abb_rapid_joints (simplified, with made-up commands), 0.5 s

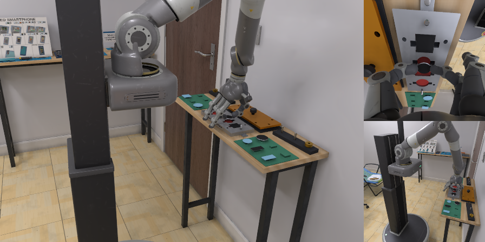R joints 7 51 32 116 -49 26 -138, 489 210 884, -3 17 -99, -99 -10 1, 27, tips 0 -27 158, 30 99 175, 0 23 160, -30 95 176. Torso joints 885. Base. Camera -132 -935 1427, 31 86 -40, 95 -32 3
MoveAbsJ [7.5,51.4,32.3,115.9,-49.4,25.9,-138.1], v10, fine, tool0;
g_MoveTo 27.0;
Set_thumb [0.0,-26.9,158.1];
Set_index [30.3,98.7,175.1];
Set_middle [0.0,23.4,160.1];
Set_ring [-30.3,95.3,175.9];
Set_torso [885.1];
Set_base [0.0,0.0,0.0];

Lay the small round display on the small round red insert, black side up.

MoveAbsJ [6.9,52.0,31.8,115.3,-49.5,25.8,-137.7], v20, fine, tool0;
g_MoveTo 12.2;
Set_thumb [0.0,-21.4,155.8];
Set_index [30.3,98.3,175.2];
Set_middle [0.0,15.4,156.7];
Set_ring [-30.3,95.2,175.9];
